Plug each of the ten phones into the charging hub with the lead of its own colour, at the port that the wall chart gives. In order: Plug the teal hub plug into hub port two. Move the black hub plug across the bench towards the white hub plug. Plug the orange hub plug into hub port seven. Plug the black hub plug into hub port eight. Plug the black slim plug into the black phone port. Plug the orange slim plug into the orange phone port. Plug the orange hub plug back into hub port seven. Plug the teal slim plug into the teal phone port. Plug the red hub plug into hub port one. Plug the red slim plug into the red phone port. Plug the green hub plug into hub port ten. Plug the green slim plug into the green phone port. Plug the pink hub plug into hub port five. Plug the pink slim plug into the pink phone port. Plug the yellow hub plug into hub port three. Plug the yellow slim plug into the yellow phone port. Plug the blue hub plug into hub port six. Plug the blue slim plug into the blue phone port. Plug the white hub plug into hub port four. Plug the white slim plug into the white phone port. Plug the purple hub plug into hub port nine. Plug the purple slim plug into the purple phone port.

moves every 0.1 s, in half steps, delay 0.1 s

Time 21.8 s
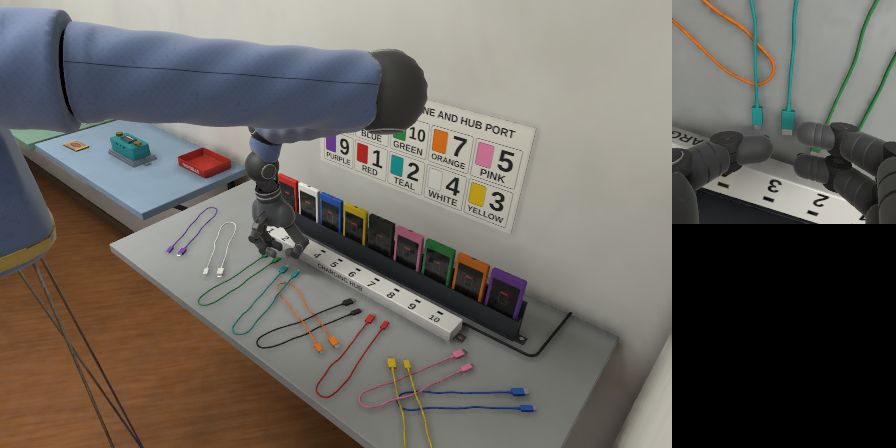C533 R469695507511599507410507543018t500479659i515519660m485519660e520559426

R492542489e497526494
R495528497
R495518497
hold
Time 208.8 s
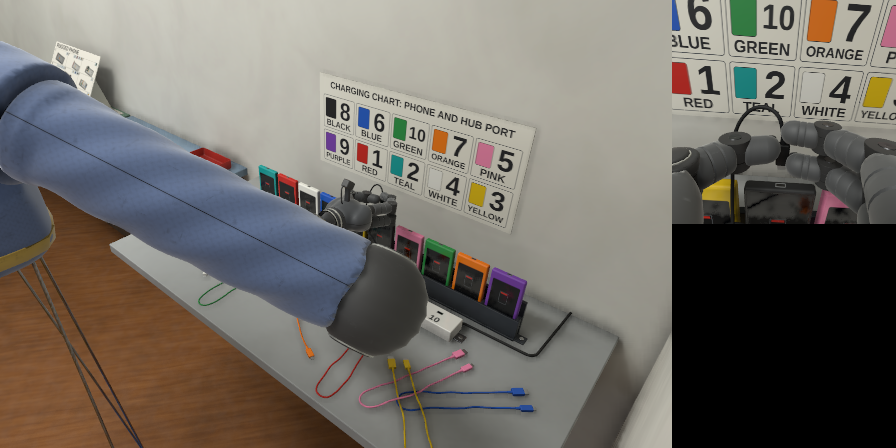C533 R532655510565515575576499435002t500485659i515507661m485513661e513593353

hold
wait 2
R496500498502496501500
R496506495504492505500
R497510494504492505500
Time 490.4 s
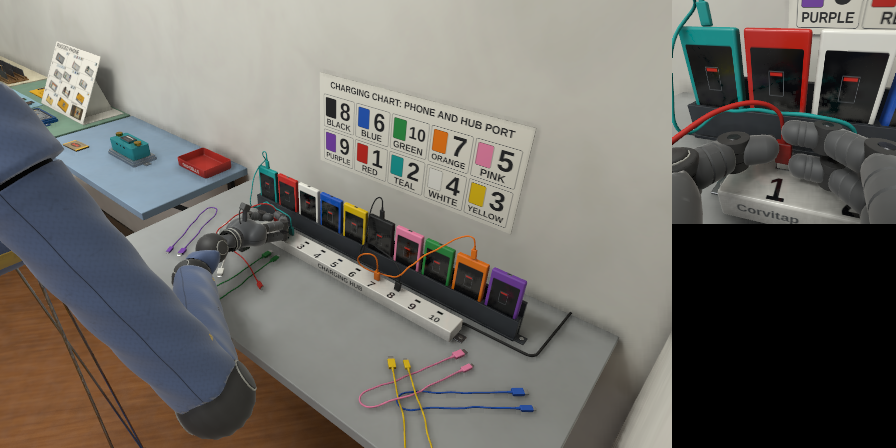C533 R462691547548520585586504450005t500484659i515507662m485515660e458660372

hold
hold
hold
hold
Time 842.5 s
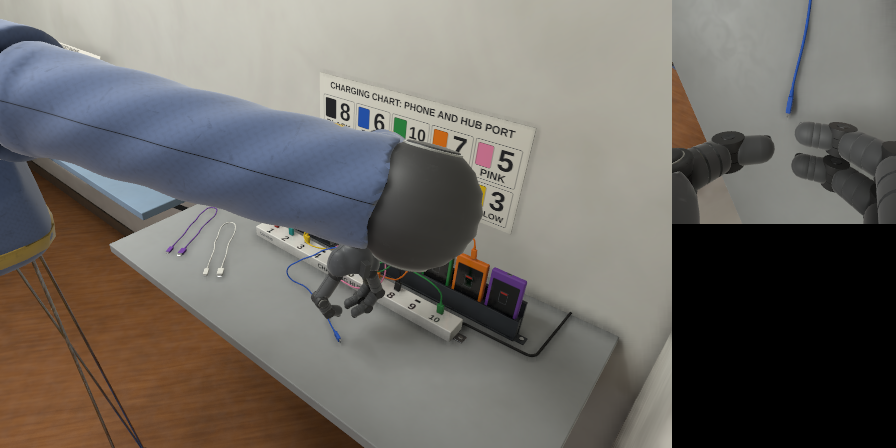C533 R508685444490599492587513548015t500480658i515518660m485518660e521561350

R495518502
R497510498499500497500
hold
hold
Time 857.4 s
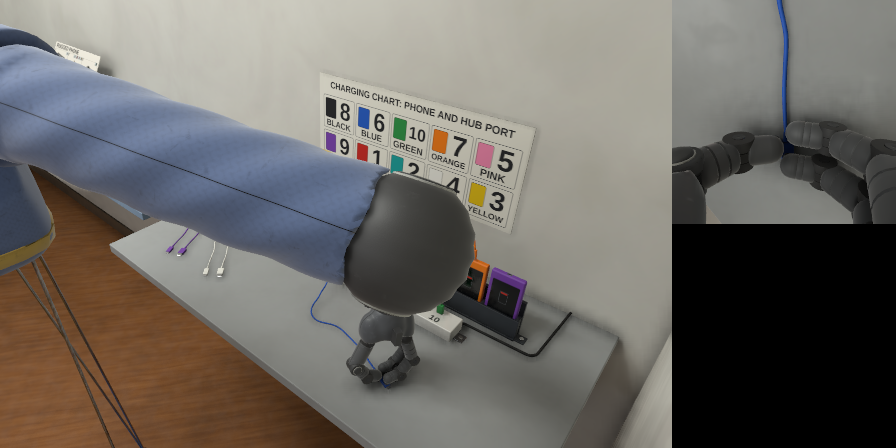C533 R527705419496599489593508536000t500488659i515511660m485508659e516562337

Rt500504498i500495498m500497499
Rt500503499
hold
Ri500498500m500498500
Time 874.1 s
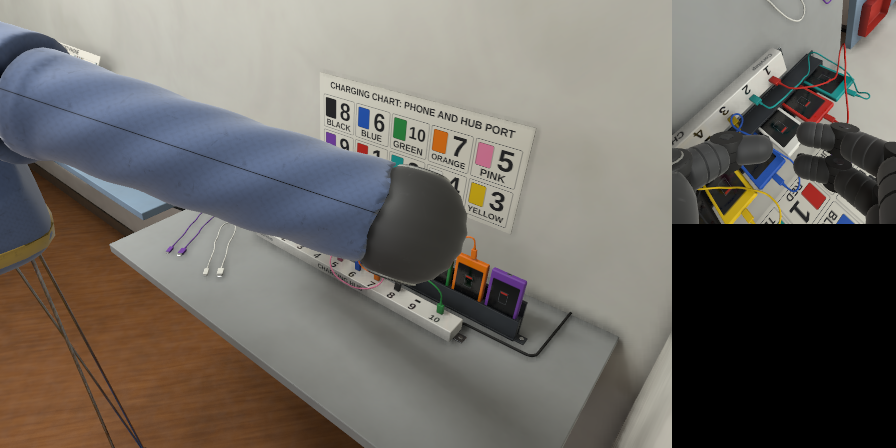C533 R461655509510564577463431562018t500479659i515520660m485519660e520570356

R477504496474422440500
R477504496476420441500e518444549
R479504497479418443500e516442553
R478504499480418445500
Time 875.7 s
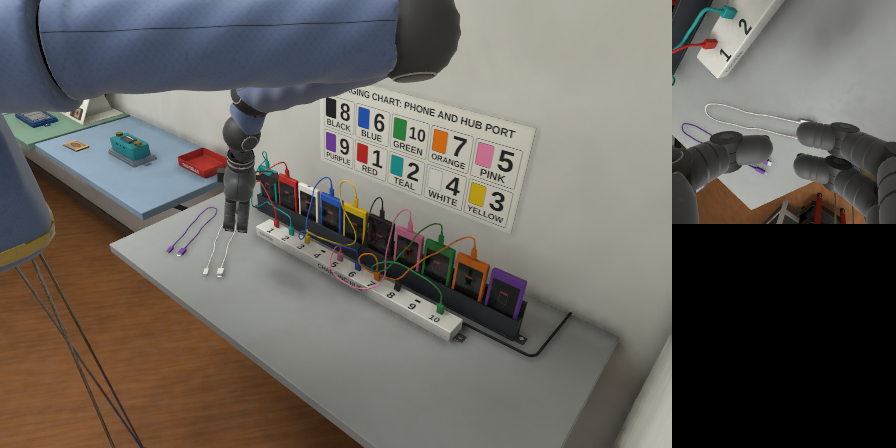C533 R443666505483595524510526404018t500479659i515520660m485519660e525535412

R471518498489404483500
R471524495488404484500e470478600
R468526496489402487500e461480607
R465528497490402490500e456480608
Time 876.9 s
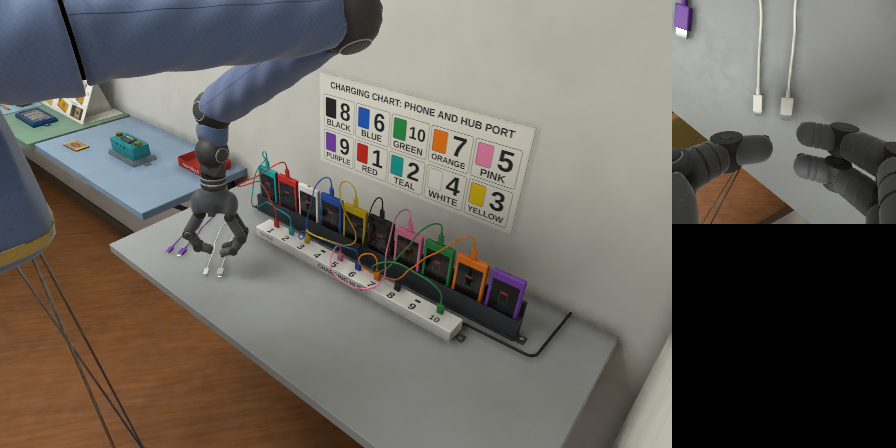C533 R429688501494599488600507504018t500479659i515520660m485519660e506539462

hold
hold
R497508505500502500500
R498520512500504500500
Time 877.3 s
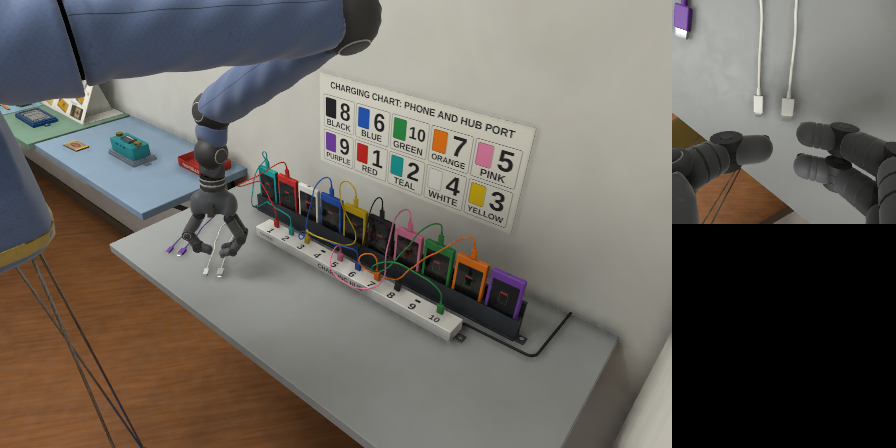C533 R428689502494599488600507503018t500479659i515520660m485519660e506540462

R496536519500504500500
R495548522501504498500
R495552518501504498500
R496546511
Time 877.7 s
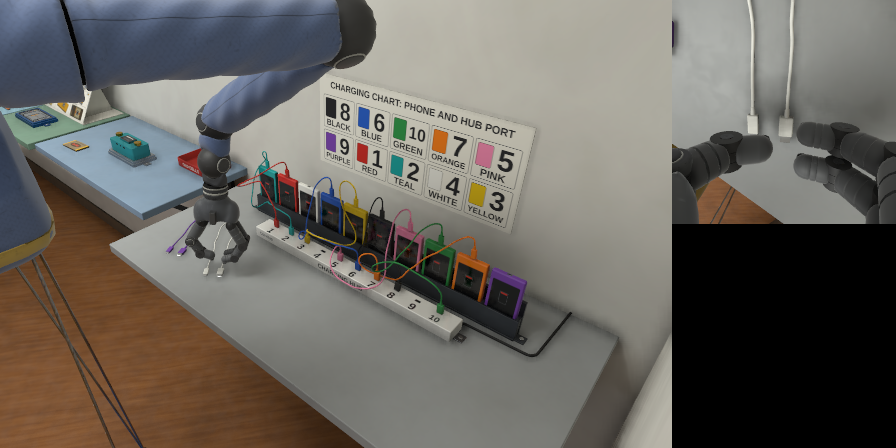C533 R428698505494599488600506500018t500479659i515520660m485519660e504546465

R497530505500502500500
R497518501e504534489
R497506501
hold
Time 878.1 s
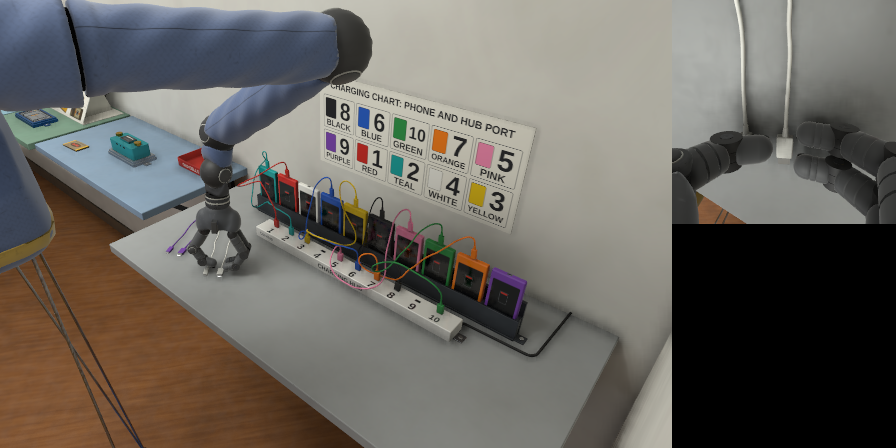C533 R428704506493599488600506499018t500479659i515520660m485519660e503553465

hold
hold
hold
R497502498503498499500
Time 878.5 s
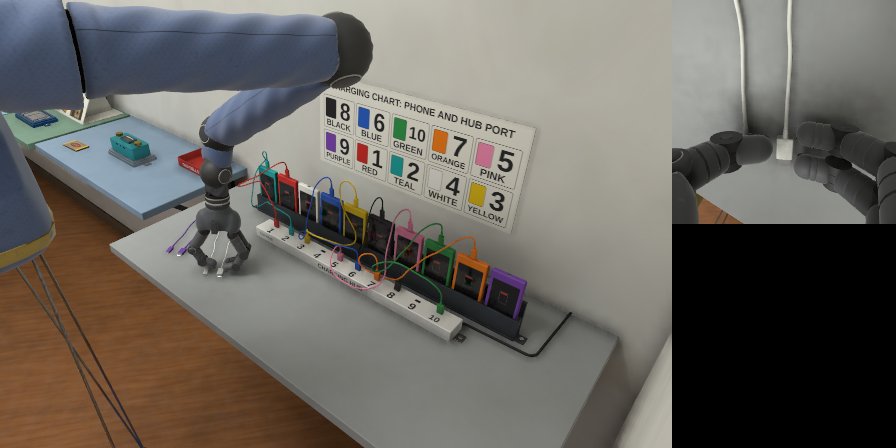C533 R428704507494599488600506499018t500479659i515520660m485519660e503554465

R497508498504498497500
R497508498
R497506501
R499506502
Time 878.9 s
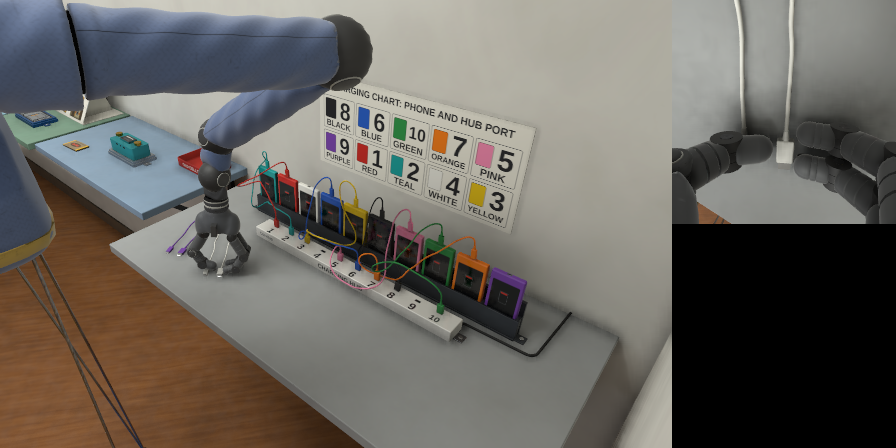C533 R428706506495599489600505500018t500479659i515520660m485519660e503555465

R497506501
R498496499
hold
hold
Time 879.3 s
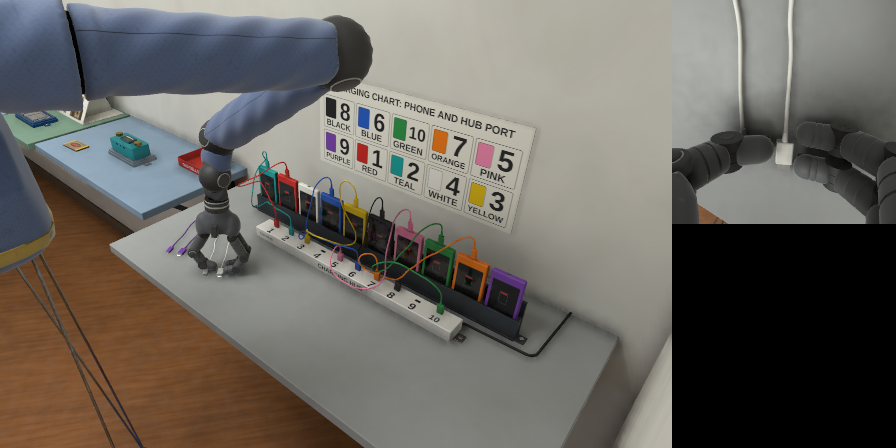C533 R428706506494599490600506500017t500479658i515519660m485519660e503556464

hold
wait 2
R496500503t500505500i500495500m500495500
hold
R498500503i500495500m500495500
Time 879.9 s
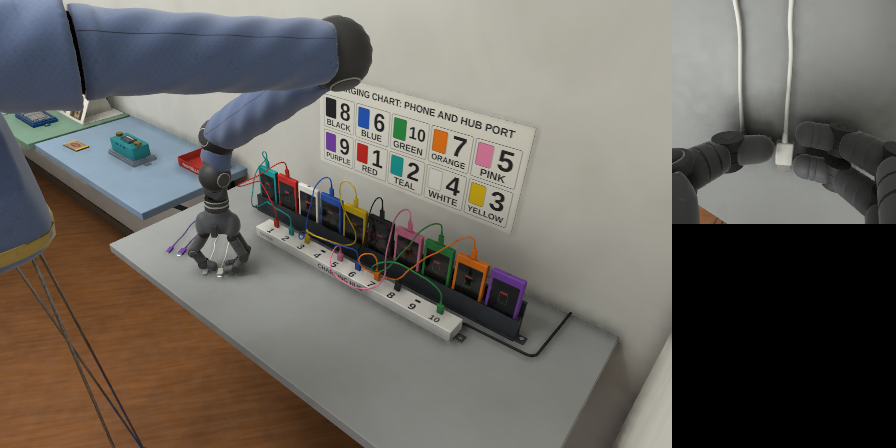C533 R428706507495599490600505500013t500481658i515517660m485517660e503556465

Rt500503500i500495500m500495500
Rt500498500i500495500m500501500
Ri500495500m500501500
Ri500495500
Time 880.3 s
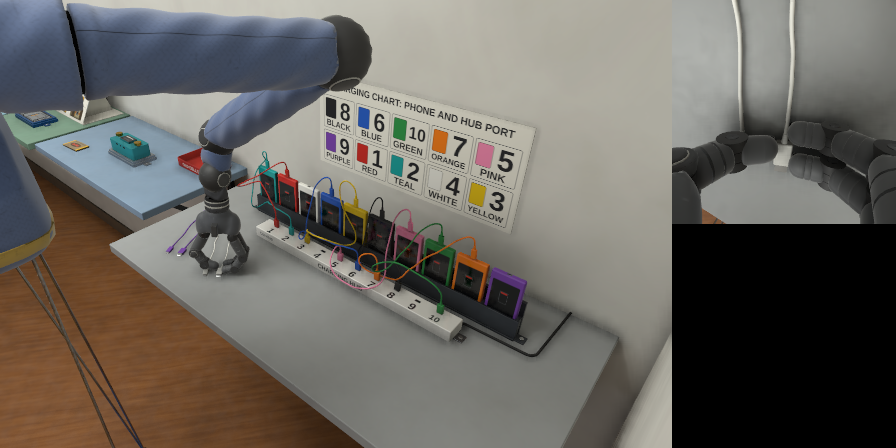C533 R428706507495599489600505500008t500483659i515512660m485515660e503556465

Rt500502499i500499499m500498499
Rt500504499i500499499m500496499
hold
hold
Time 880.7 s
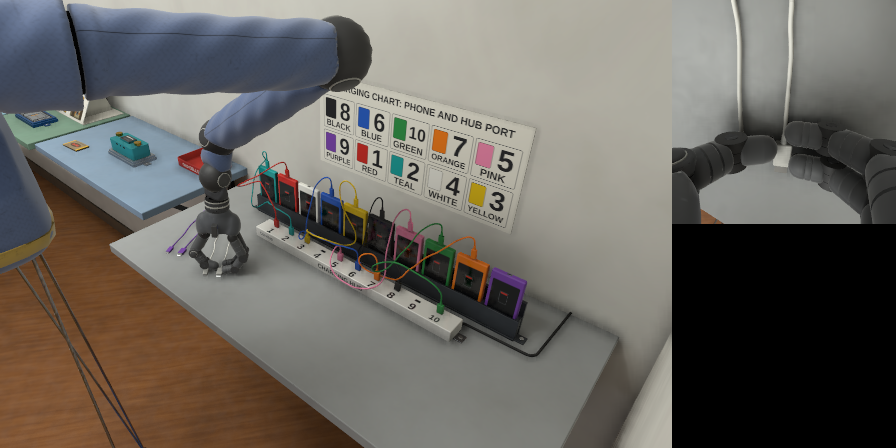C533 R428706507495599490600505500007t500483658i515510660m485515660e503556465

Rt500503499
Ri500498499
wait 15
R497496501
R497494501
R497492501
R497494498t500504498i500497498m500496498
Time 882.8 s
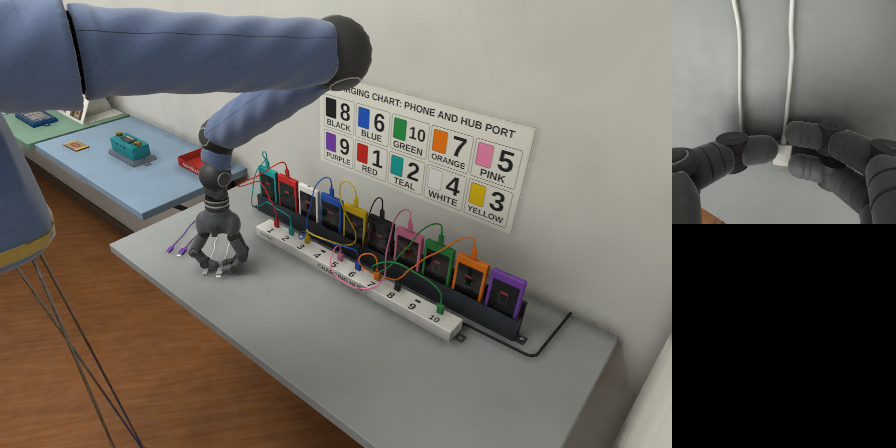C533 R428706507495599489600505500006t500484658i515510660m485515660e503555465

hold
hold
R497498501t500506497i500496498m500495497
R499496502
R506488501
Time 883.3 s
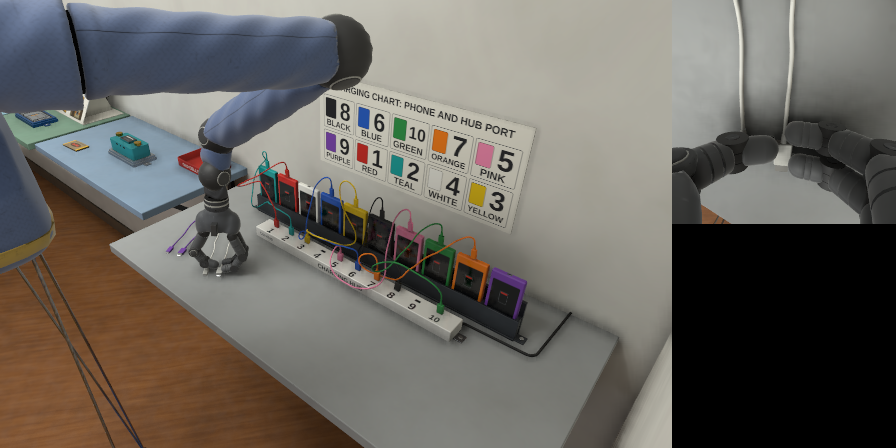C533 R428705507495599490600505500006t500484658i515510660m485515660e503555465

R518482501499498502500t500507496i500495497m500493497
R530490499
R538502498
R530510500t500508496i500494497m500492496
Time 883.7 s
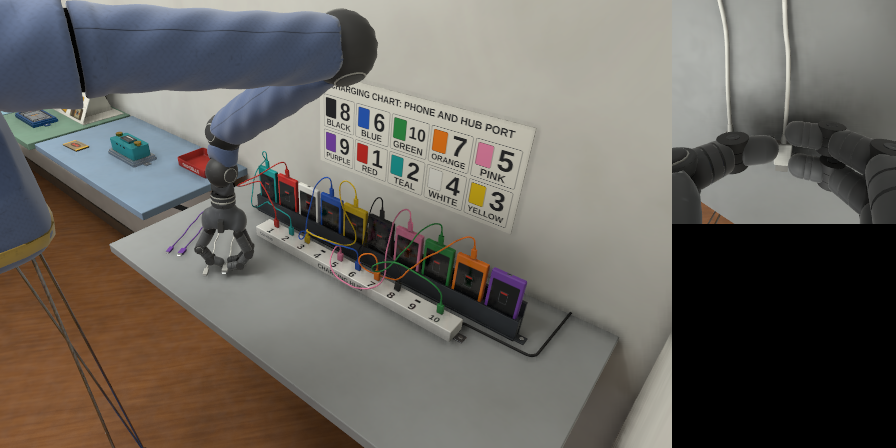C533 R433703507494599489600506501006t500484658i515510660m485515660e505553462

R517510503
R504506500498500499500t500509495i500493496m500491496
hold
Rt500511494i500492495m500490495
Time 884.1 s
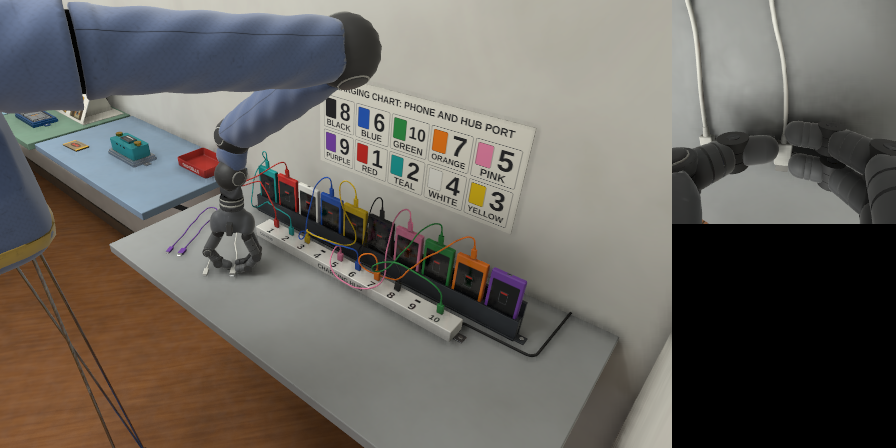C533 R437705507494599488600506501006t500484659i515510660m485515661e506553460

hold
Rt500509495i500493496m500492496
Rt500503499i500498499m500497499
Rt500499500i500501500m500501500
Rt500497500i500502500m500502500
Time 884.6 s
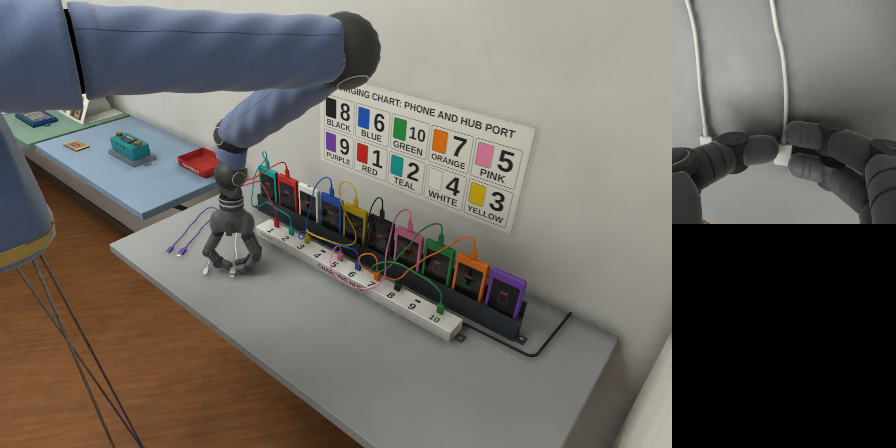C533 R437705507494599488600506501006t500484659i515510660m485515661e506553460

Rt500496500i500504500m500504500
Rt500495500i500509500m500505500
Rt500497500
Rm500502499
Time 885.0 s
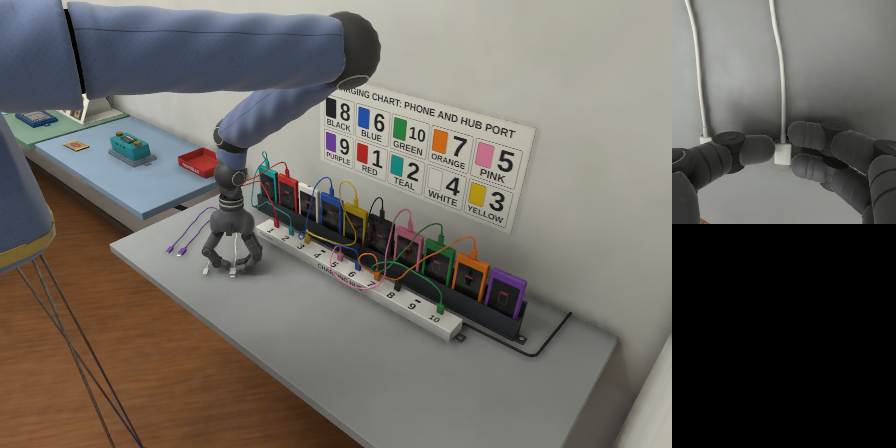C533 R437705507494599488600506501013t500480659i515514660m485518661e506553460

hold
hold
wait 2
R497490498
R497484498
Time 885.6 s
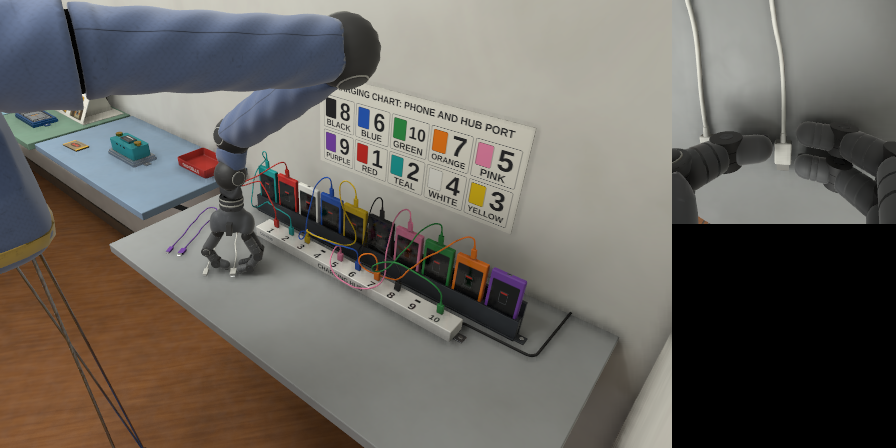C533 R437705507494599488600506501018t500479659i515519660m485520660e506553460

R497486501
R497492501
hold
hold
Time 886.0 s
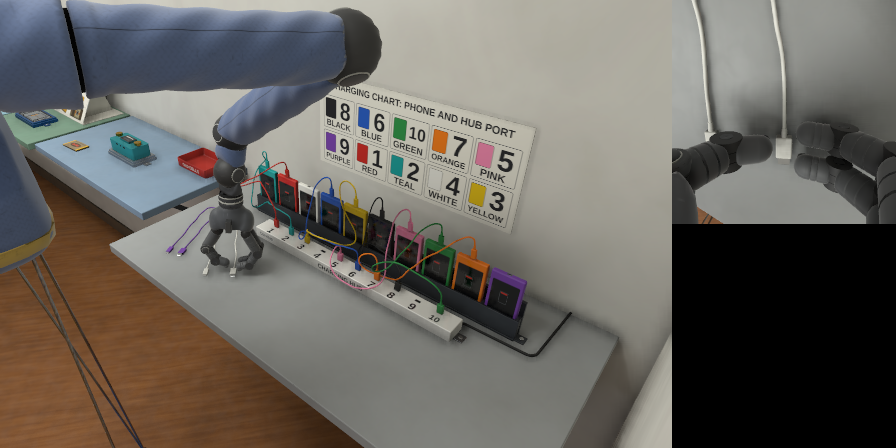C533 R436703507494599488600506501018t500479659i515519660m485520660e506552460

R497502494499496502500
R496504486499492502500
hold
hold
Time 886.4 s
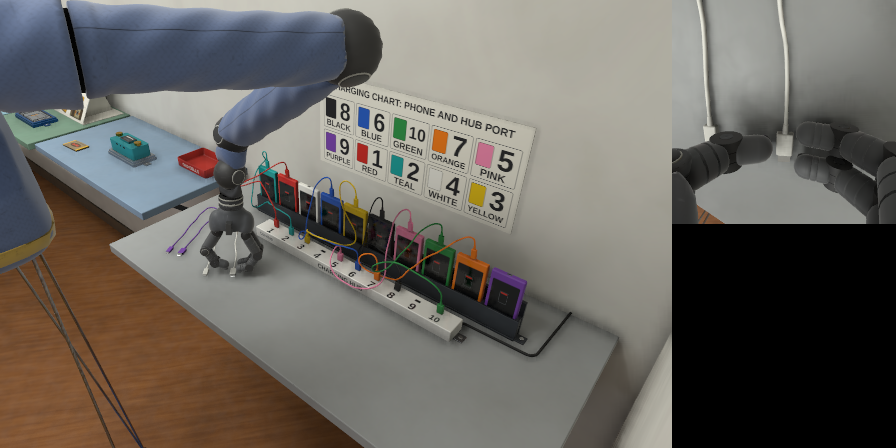C533 R436704505493599488600507504018t500479659i515519660m485520660e506552460

hold
R497500501
R496504503501498498500
R495508502
R496508500
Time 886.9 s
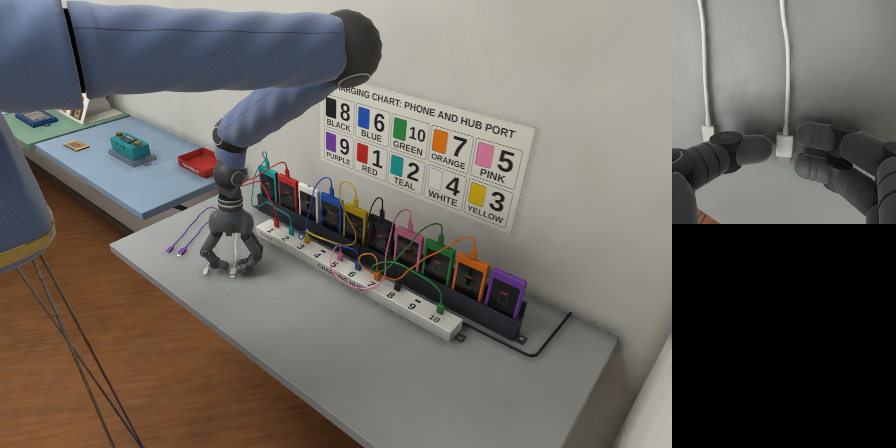C533 R436705506494599488600507505018t500479659i515519660m485520660e506552460

R497508501
R497506501
R498498499
hold
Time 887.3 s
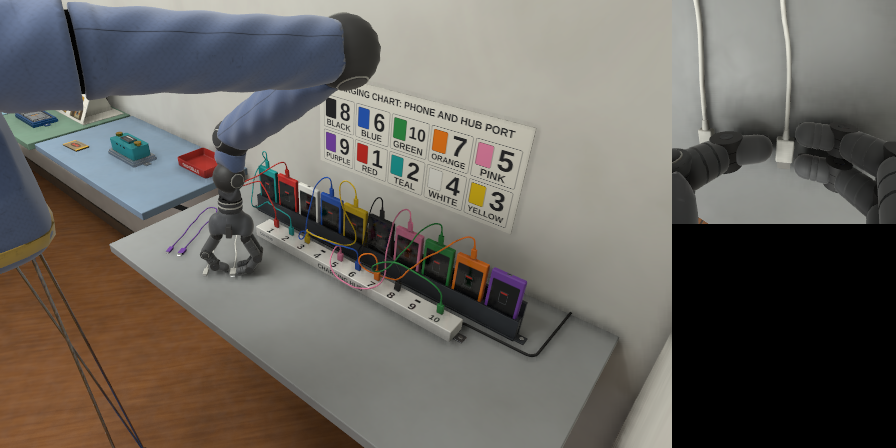C533 R436706506494599488600506505018t500479659i515519659m485520660e506554460

Ri500501501
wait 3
R496498503t500502500i500499501m500499500
Rt500505500i500496501m500495500
R496500503t500505500i500495500
R497500501t500504500i500495500m500495500
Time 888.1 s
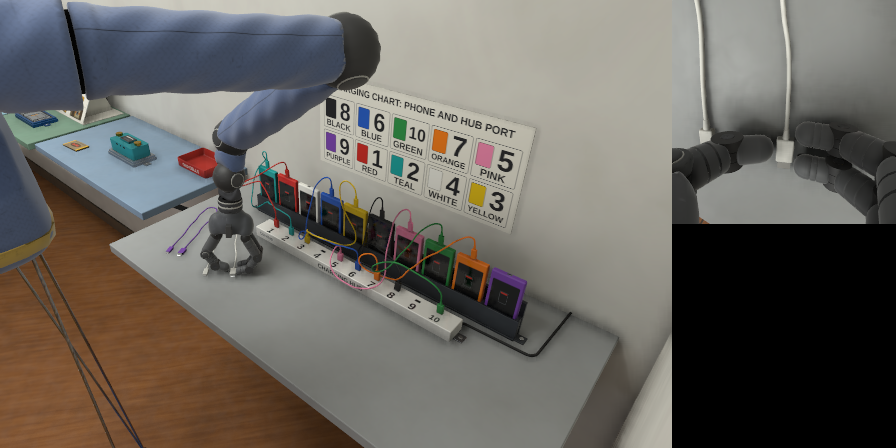C533 R436706506494599488600506505015t500480659i515518660m485519660e506554461

Rt500504500i500495500m500495500
Rt500498500i500495500m500501500
Ri500495501m500501500
Ri500495500
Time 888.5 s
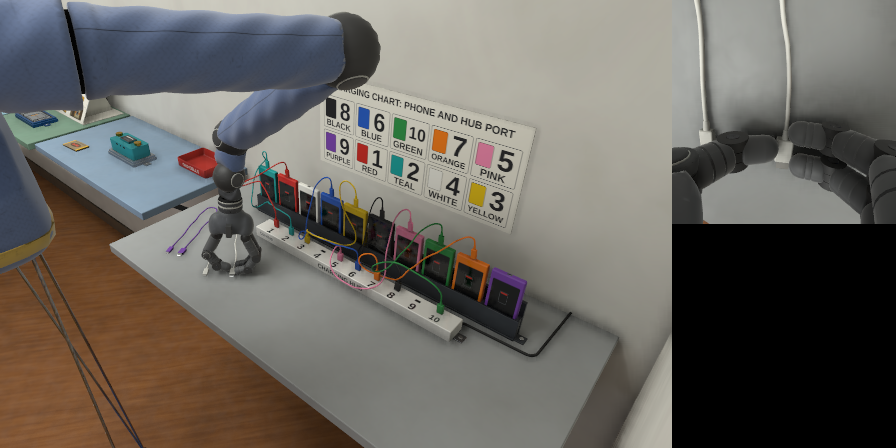C533 R436706506494599488600506505008t500483659i515512660m485516661e506554461

Rt500502499i500500499m500498499
Rt500505498i500500499m500496499
Ri500500499
hold
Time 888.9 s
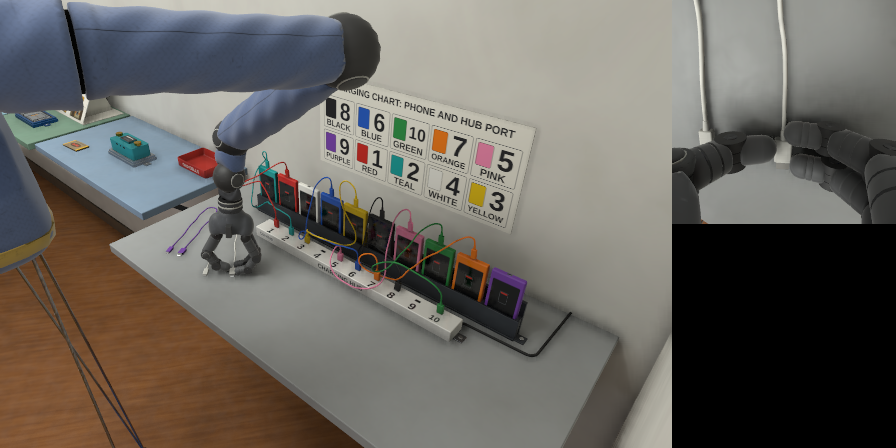C533 R436706506494599488600507505008t500482658i515510659m485516660e506554461

hold
Rt500504499i500498499m500497499
hold
Rt500505498i500497498m500496498
Ri500496498
Rt500506497m500495498
hold
hold
Rt500507496i500495497m500494497
hold
hold
Rt500508496i500494497m500493497
hold
Rt500509495i500493496m500492496
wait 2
R498482499t500511495i500492496m500491496
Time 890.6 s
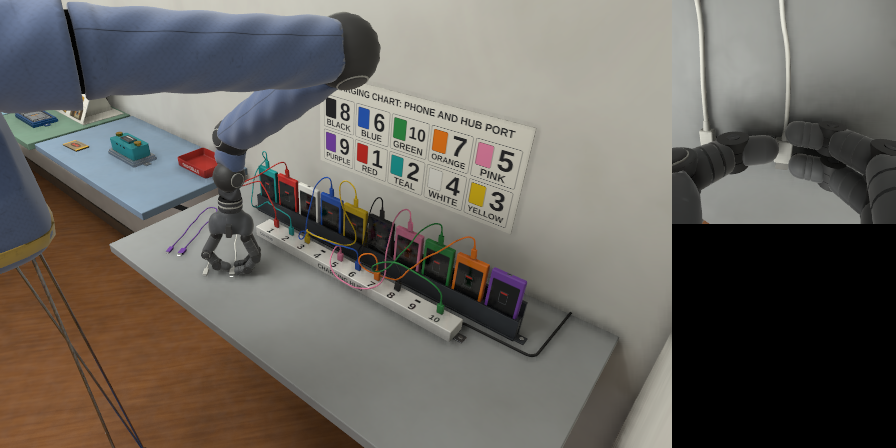C533 R436706506494599488600507505006t500484658i515510660m485515660e506554461

R501460498
R510428490503498502500
R522408480506498506500t500511494i500491495m500489495e538428439
R537422466510502510500e551428407
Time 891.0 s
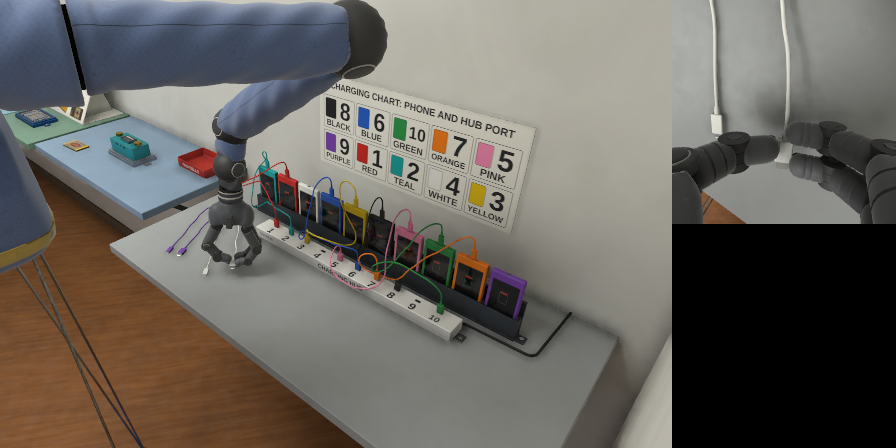C533 R438696505493599490600507506006t500485659i515511660m485515661e508548458

R549452456515506515500e558456375
R556474453518510517500e562486347
R555478459519518520500e554500333
R549484461517526523500
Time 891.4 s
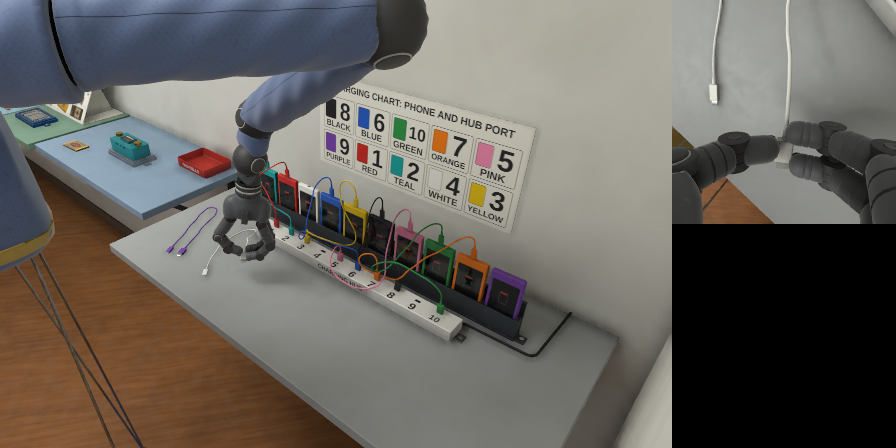C533 R448686496483599501599517502006t500485659i515511660m485515661e519537434

R544488463514530524500
R543484464513536526500
R542488466511542529500
R545488465511546534500
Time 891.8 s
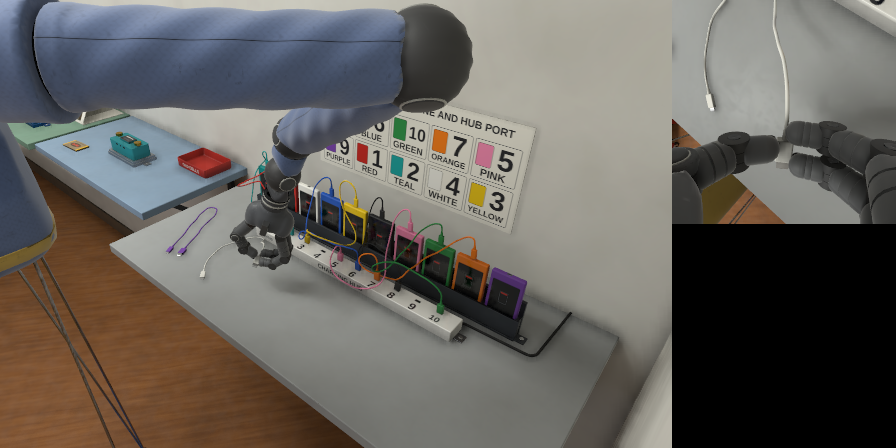C533 R458683489468593517592534482006t500485659i515511660m485515661e527541400

R545490464509552537500e491536335
R547492460507560541500e481536334
R547490460507566545500e470540339
R544494458507570550500e461544343
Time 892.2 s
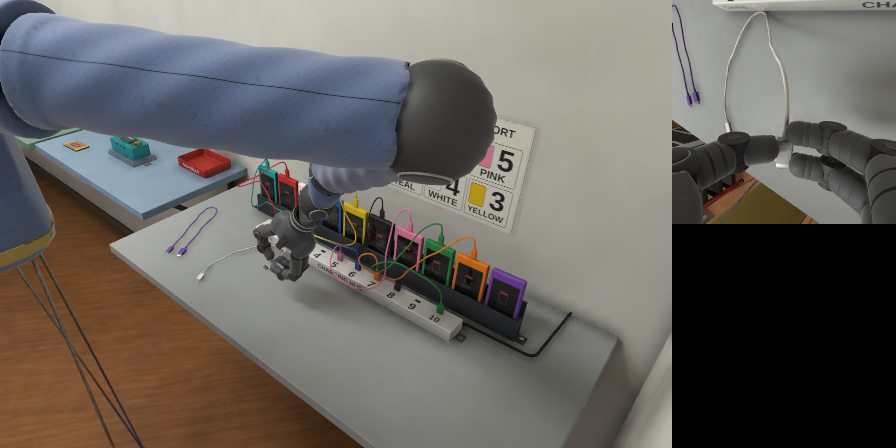C533 R468681482455581537566558452006t500485659i515511661m485515661e526547366

R546490462506572551500e456538357
R545494461504570555500e454536374
R542492462502568558500e455530392
R539494462500568562500
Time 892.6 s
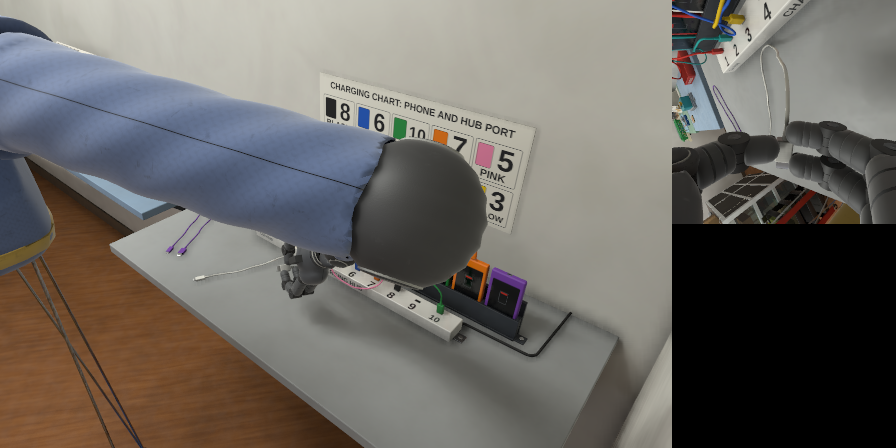C533 R478679475453563562511574434006t500485659i515511661m485515661e517555337

R538494464500566566500
R536494465501562569500
R536494465500560573500
R534494464501556576500
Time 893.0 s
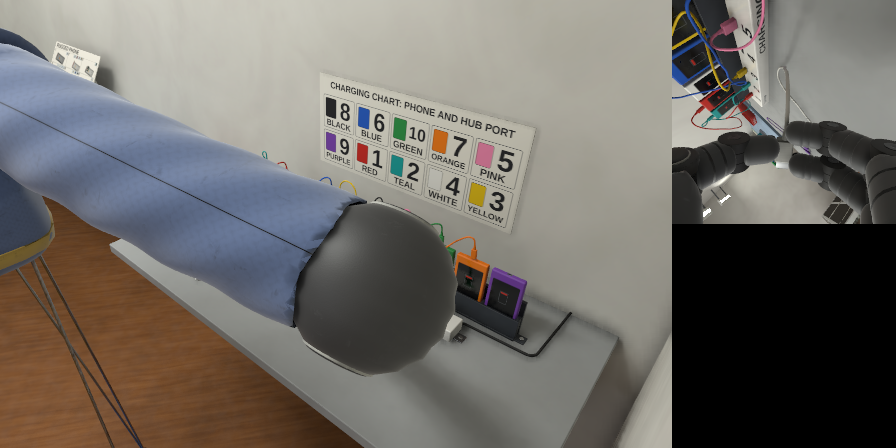C533 R487677468461543581447562442006t500485659i515511661m485515661e509560320

R533494466500554578500
R532494467500550582500
R532494467502548586500
R532494467504544587500e489526491
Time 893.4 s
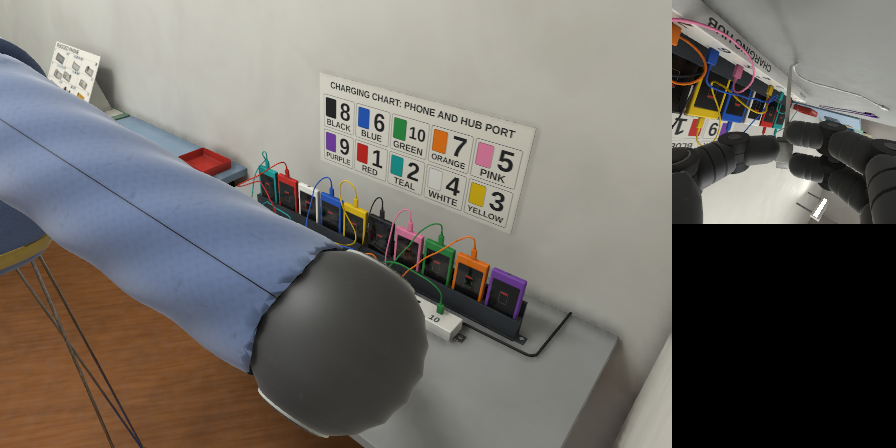C533 R495675460475526593406518470006t500485659i515511661m485515661e503564311

R530494466506542588500
R529492468507538586500
R529494468509534587500
R529492468510532588500
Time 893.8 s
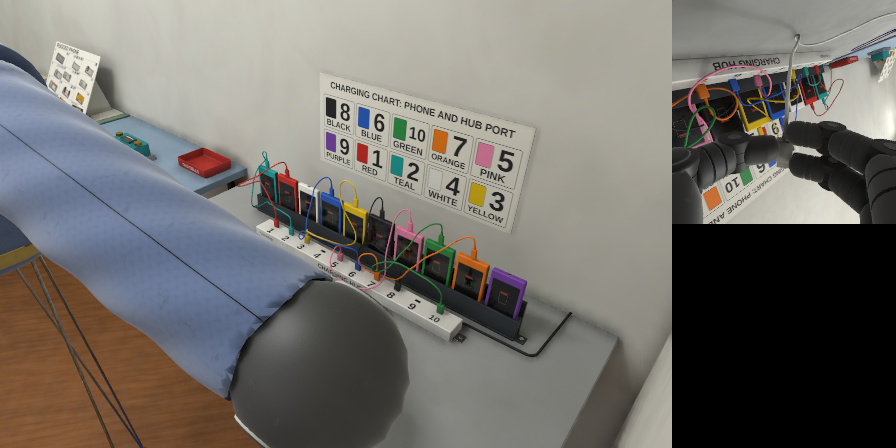C533 R503674453491512599409458497006t500485659i515510661m485515661e500568308

R527492467512532589500
R529490468513530587500
R531488469518528588500
R532484467519528589500e493514496
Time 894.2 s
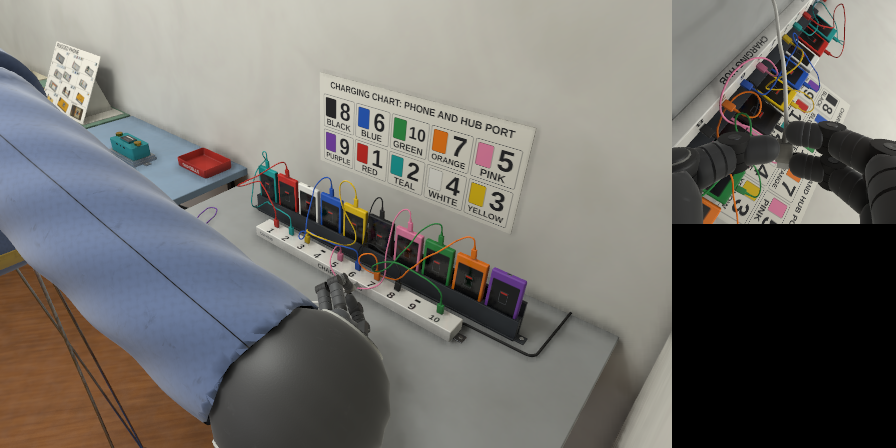C533 R510672446508504600453412507006t500485659i515510661m485515661e497572306

R533482466522528592500e493504492
R534478464525526592500e491500488
R535476462526526590500e490496485
R536474460526526590500
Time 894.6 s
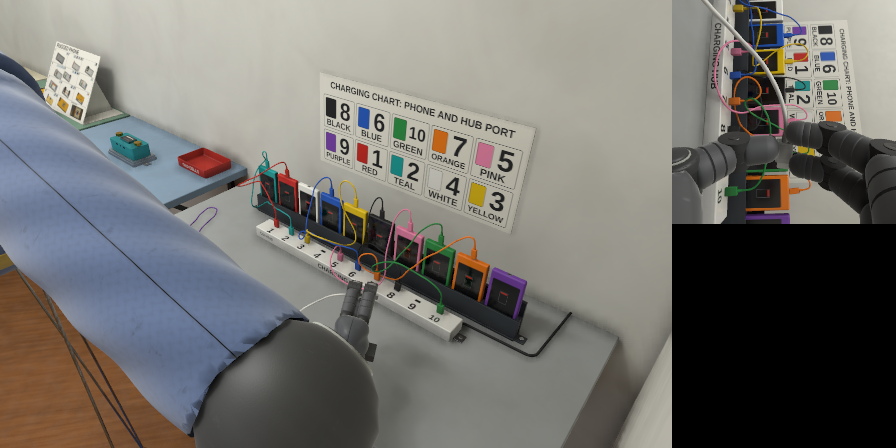C533 R519668438525500597518402495006t500485659i515510661m485515661e495572303

R538472461527528591500
R539472458528530589500
R542468457528532586500
R550466452529534583500
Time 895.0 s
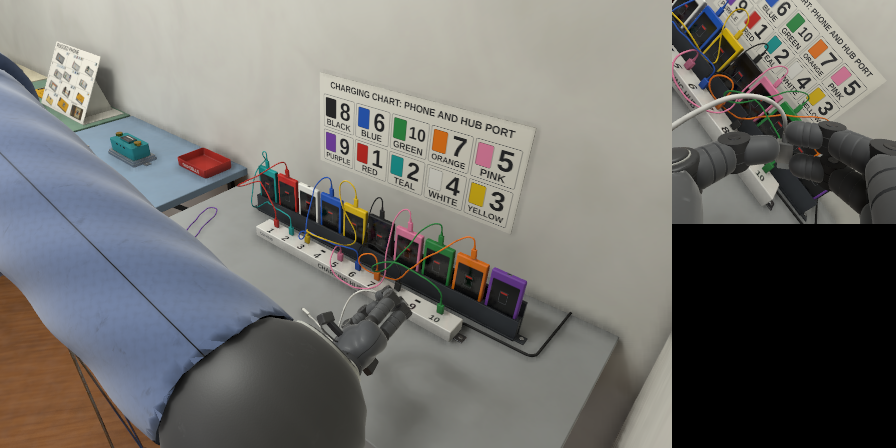C533 R528663429544505590569435469006t500485659i515510661m485515661e492567298

R555462446532536578500
R565456440533536569500
R570454436531532556500
R567458441520522534500
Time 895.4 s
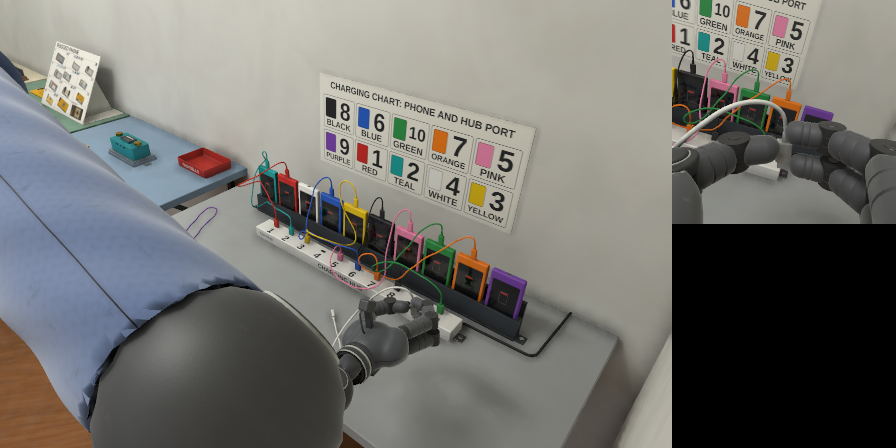C533 R542656417560513579580487441006t500485659i515510661m485515661e489555291

R554466452510512515500
R537474470
R520484484
R507490492
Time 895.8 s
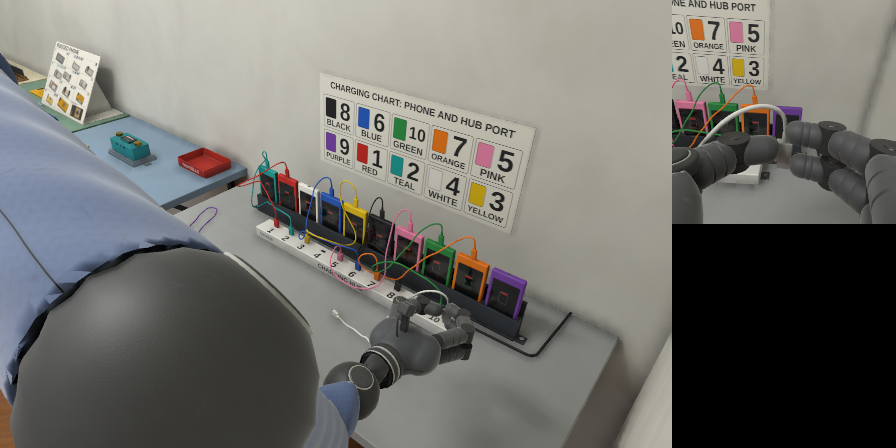C533 R552650409564515575576500435006t500485659i515510661m485515661e486546287

hold
hold
hold
hold
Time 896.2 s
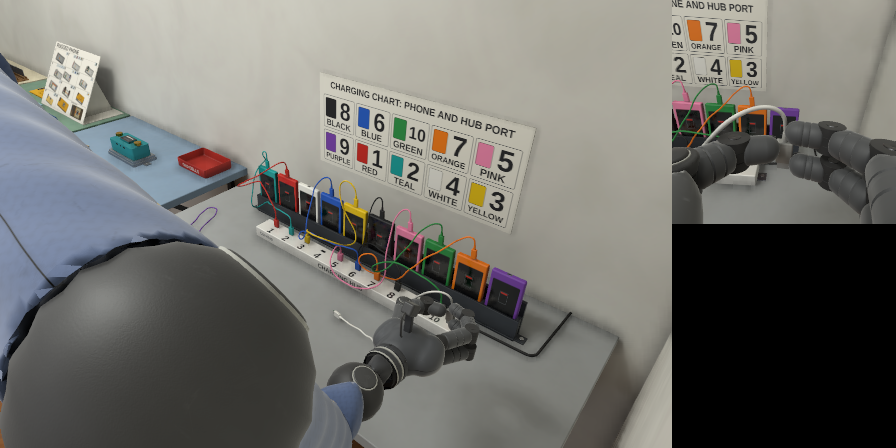C533 R553650408564515575576500435006t500485659i515510661m485515661e485545287

hold
R489484491
R480470478
R467444456
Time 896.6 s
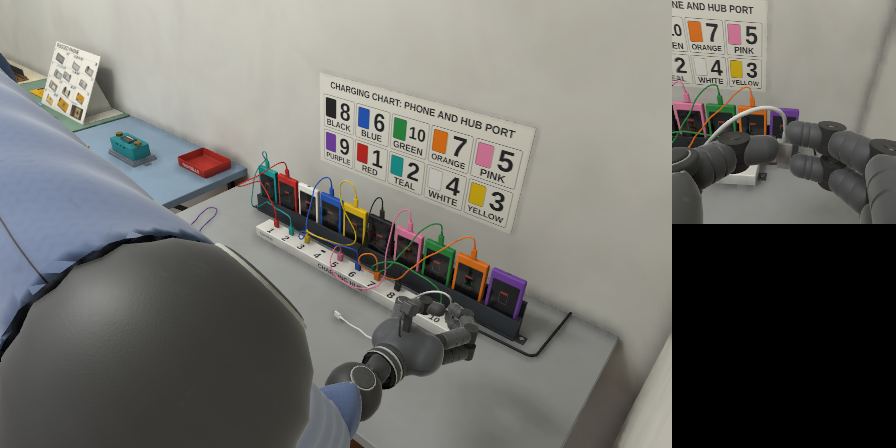C533 R552648407565515575576500435006t500485659i515510661m485515661e485544286

R453422440498498499500e453416460
R444406428496494500500e435388452
R439404429492492498500e429384458
R426432464490490497500
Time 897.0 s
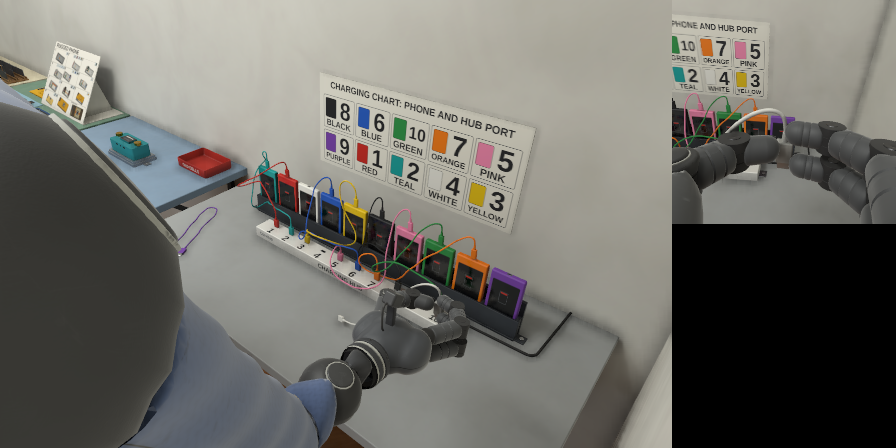C533 R543632394563517576577498436006t500485659i515510661m485515661e475527279

R416472511490488497500
R421518559490486497500
R430550589489486496500
R434566605489486496500
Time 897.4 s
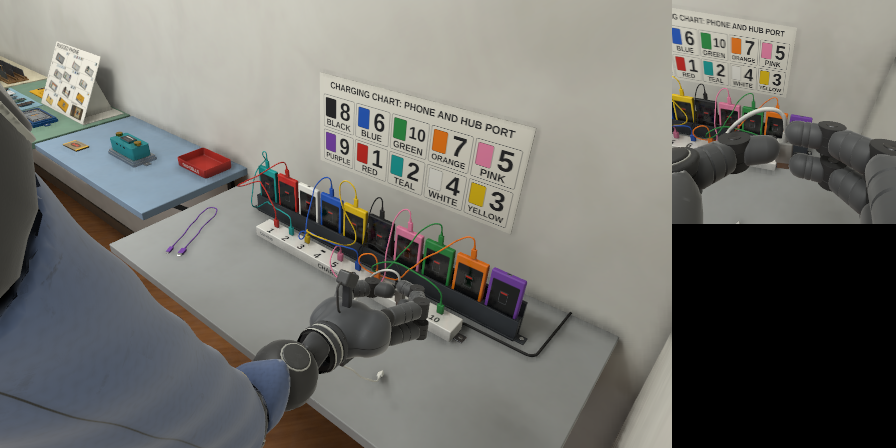C533 R526630398557521579582491443006t500485659i515510661m485515661e470515276

R433568604490486497500
R428566604493488496500
R425564602495490497500
R425564602496494500500
